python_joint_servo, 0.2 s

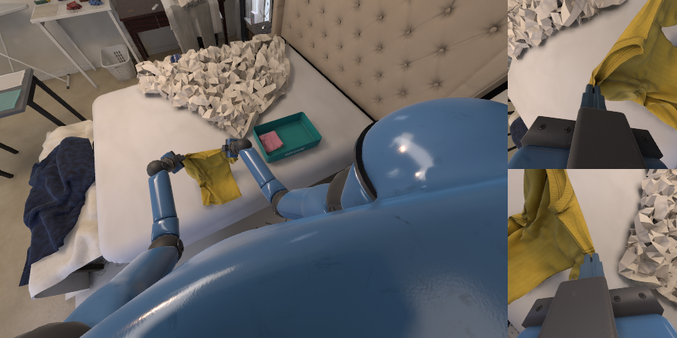R joints -3 13 78 19 -51 -77, 652 -130 214, 63 28 -73, 77 -38 52, 2. L joints -6 19 74 20 -53 -82, 682 94 240, 60 -33 -72, -80 -26 -55, 2. Torso joints 776. Base. Camera 87 -29 999, 42 -22 -88, -45 -89 0
right.servo_j([-0.053, 0.219, 1.362, 0.325, -0.883, -1.336])
right.gripper.move(0.002)
left.servo_j([-0.100, 0.326, 1.293, 0.344, -0.930, -1.425])
left.gripper.move(0.002)
torso.move(0.776)
base.move(0.000, 0.000, 0.000)

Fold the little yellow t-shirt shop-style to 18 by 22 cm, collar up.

right.servo_j([-0.040, 0.174, 1.420, 0.331, -0.899, -1.346])
right.gripper.move(0.005)
left.servo_j([-0.117, 0.283, 1.357, 0.327, -0.945, -1.397])
left.gripper.move(0.001)
base.move(0.014, 0.005, -0.002)
